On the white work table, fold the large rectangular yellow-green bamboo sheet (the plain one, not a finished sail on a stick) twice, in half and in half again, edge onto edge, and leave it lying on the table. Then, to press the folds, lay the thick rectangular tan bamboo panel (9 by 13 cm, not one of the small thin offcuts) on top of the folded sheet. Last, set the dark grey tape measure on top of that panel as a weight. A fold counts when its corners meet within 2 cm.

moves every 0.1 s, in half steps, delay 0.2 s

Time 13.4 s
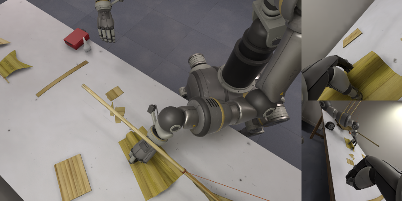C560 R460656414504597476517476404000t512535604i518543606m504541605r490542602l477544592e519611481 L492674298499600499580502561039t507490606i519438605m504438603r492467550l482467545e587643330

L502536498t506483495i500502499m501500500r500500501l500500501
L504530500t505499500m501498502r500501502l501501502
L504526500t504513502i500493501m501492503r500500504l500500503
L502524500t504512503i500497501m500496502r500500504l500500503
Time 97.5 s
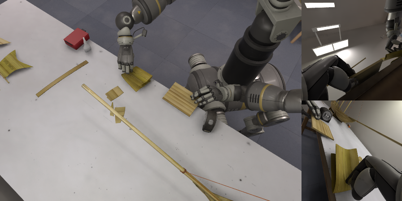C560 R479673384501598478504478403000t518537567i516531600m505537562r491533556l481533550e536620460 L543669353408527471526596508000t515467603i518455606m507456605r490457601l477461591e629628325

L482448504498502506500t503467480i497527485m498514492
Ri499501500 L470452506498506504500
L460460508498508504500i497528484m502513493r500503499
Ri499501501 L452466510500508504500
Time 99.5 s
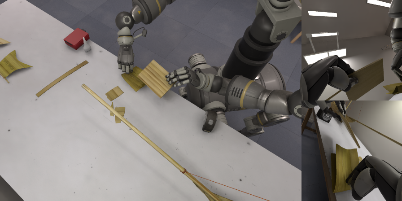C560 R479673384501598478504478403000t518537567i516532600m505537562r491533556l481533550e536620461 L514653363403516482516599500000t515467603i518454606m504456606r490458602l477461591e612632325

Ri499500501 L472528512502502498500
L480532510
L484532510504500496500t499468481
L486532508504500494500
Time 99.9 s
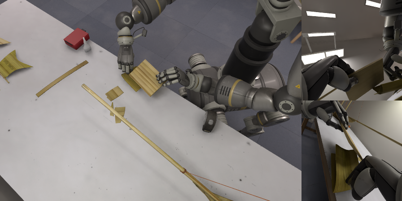C560 R480673384501598478504478403000t518537567i516531601m505537562r491533556l481533550e536620461 L507659366403516483516599500000t515467603i518454606m504456606r490458602l477461591e606634330

Ri500500499 L488530506506500492500
L488526506508500490500
Ri499501500 L488524506508500490500
Ri499502501 L488522504508500490500
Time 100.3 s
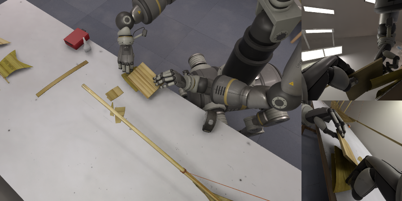C560 R480673384501598478504478403000t518537567i516532600m505537562r491533556l481533550e536620461 L505665368404523484522597505000t514467603i518454606m504457605r490458602l477461591e604636333

L488520504508500490500
L490518504506500492500
Ri499501501
Ri499500501
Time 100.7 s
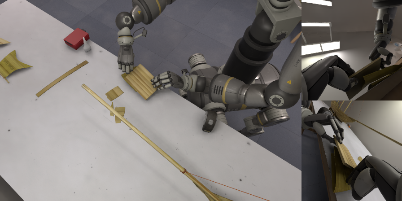C560 R480673384501598478504478403000t518537567i516533600m505537562r491533556l481533550e536620461 L504669368405528485527596510000t514468604i518455606m504457605r490459602l477461591e603636335

L496504502500502498500
hold
L498504500500500498500
Ri500500499 L498502498t498477489i498519491m500509495r499500500
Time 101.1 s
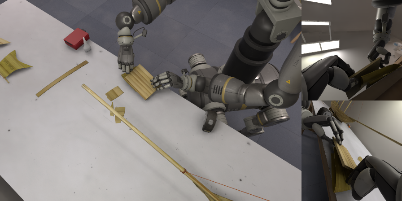C560 R480673384501598478504478403000t518537567i516532601m505537562r491533556l481533550e536620461 L504669369405529486527596510000t514468604i518455606m504457605r490459602l477461591e603636335

Lt499494498i500505498m500502499r499500500
Ri499501500 L496502500t500501500i500499500m500499500r500499500
Ri499502501 L496500502l500499500
L496498502
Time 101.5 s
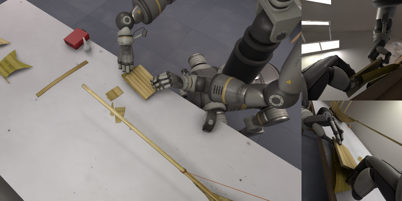C560 R480673384501598478504478403000t518537567i516532600m505537562r491533556l481533550e536620460 L504669368405529486528596510004t514472604i518454606m505456605r490458602l477461591e603636335

Ri499501501
L496500500t501500499i500497500m500497500r500497500l499497500
Lt500504500i500492500m500491500r500490500l499493500
Lt500509500i500489500m499488500r500485500l499487501
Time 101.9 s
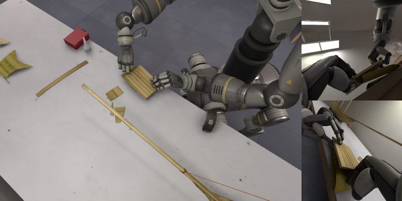C560 R480673384501598478504478403000t518537567i516532601m505537562r491533556l481533550e536620461 L504668369405529486528596510007t514472604i518453606m505454605r490456602l477459591e603636335

Lt499510500i500491499m499489500r500489499l500486501
Lt499506500m499494500r500493500l501490501
Lt499501500l501492500
L498500500i500498500l500494500
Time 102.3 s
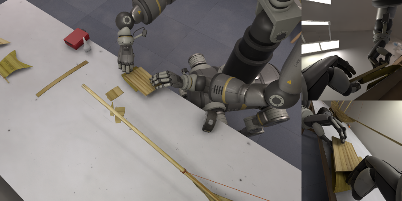C560 R480673384501598478504478403000t518537567i516532601m505537562r491533556l481533550e536620461 L504668369405529486528596510026t513481604i518443605m504442605r490443601l477445592e603636335

Lt500501500i500496500m500497500r499496500l500493500
hold
hold
hold
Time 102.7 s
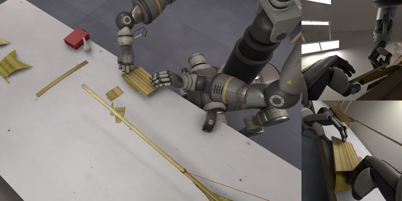C560 R480673384501598478504478403000t518537567i516532601m505537562r491533556l481533550e536620461 L504668369405529486528596510029t513481604i518440605m504440605r489439602l477438592e603636335

hold
L508502502
L520502504
L530502508
L534502510t500502500i500498500m500498500r500498500l500498500
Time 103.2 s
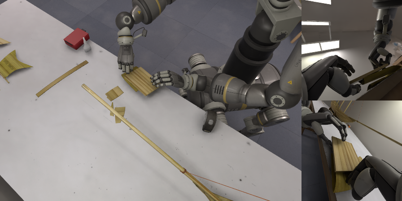C560 R480673384501598478504478403000t518537567i516532601m505537562r491533556l481533550e536620461 L506668369405529486528596510031t513482604i518439605m504439605r489438602l477437592e605636334

L538500506500500498500t500506500i500495500m500494500r500495500l500494500
L538494500500502492500t500509500i500492500m500491500r500492500l501493500
L538484488500506482500t500511500i500490500m500489500r500490500l500489499
L538474476500508474500t500512500i500489500m500489500r500489500l500490499
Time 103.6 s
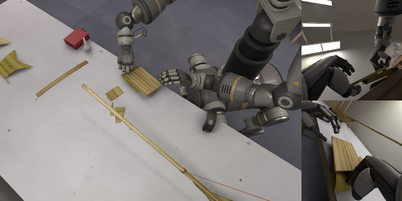C560 R480673384501598478504478403000t518537567i516532601m505537562r491533556l481533550e536620461 L516667370407533487532594510043t513488604i518433605m503432605r489432602l477431592e612635332

L538468470500510468500t500510500i500490500m500491500r500490500l500492498
L538466470500510466500l500495498
L538468470500510468500
L536468470500510468500
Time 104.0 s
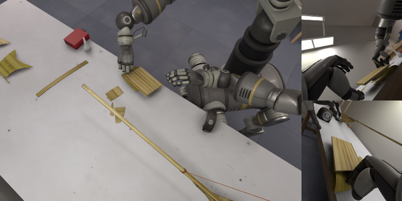C560 R480673384501598478504478403000t518537567i516532601m505537562r491533556l481533550e536620461 L525660364417555494554584506065t513499604i518422605m503422605r489421602l477423591e624625318

L536468468500512466500
L536470468500510466500
L534474466500510468500
L530478464500510468500
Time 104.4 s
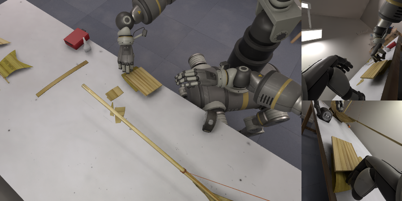C560 R480673384501598478504478403000t518537567i516532601m505537562r491533556l481533550e536620461 L535653357433574500574567501066t513500604i518421605m503422605r489421602l477423591e630611303

L528486460498508466500
L528492458498508466500
L528496456498508466500
L526500454498508464500
